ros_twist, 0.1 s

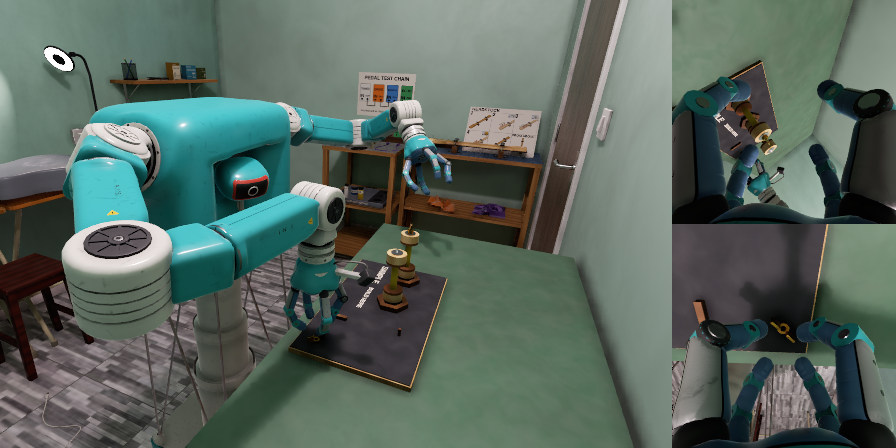R 374 -200 58, 0 0 -100, -69 -72 0, 38, tips 0 -28 123, 24 0 122, 0 23 122, -24 0 122. L 488 253 209, 49 -49 -72, 81 55 18, 77, tips 0 45 123, 45 0 123, 0 -45 123, -44 0 123. Base. Camera 603 -717 469, -33 87 -37, 93 37 3

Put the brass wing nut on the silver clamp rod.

right_twist: {linear: {x: 0.006, y: -0.002, z: -0.081}, angular: {x: 0.00, y: 0.00, z: 0.00}}
right_gripper: {position: 0.042}
right_thumb: {thumb_x: 0.000, thumb_y: 0.000, thumb_z: 0.000}
right_index: {index_x: 0.000, index_y: 0.000, index_z: 0.000}
right_middle: {middle_x: 0.000, middle_y: 0.000, middle_z: 0.000}
right_ring: {ring_x: 0.000, ring_y: 0.000, ring_z: 0.000}
left_twist: {linear: {x: 0.000, y: 0.000, z: 0.000}, angular: {x: 0.00, y: 0.00, z: 0.00}}
left_gripper: {position: 0.077}
left_thumb: {thumb_x: 0.000, thumb_y: 0.000, thumb_z: 0.000}
left_index: {index_x: 0.000, index_y: 0.000, index_z: 0.000}
left_middle: {middle_x: 0.000, middle_y: 0.000, middle_z: 0.000}
left_ring: {ring_x: 0.000, ring_y: 0.000, ring_z: 0.000}
cmd_vel: {linear: {x: 0.000, y: 0.000}, angular: {z: 0.00}}
